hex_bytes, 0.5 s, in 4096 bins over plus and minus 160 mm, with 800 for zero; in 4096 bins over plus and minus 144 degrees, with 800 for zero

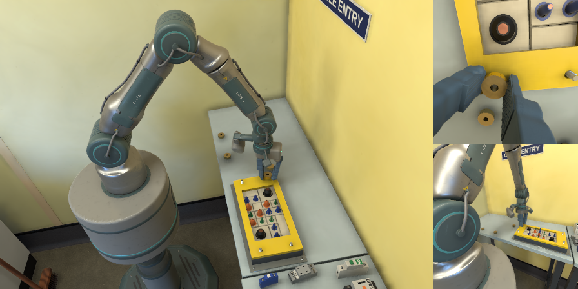R 73 911 826, 0 100 0, -97 0 24, 27. Base. Camera 973, -7 67 74, 99 11 0

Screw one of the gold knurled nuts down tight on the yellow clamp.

7737AB804802803B63FFF800800800
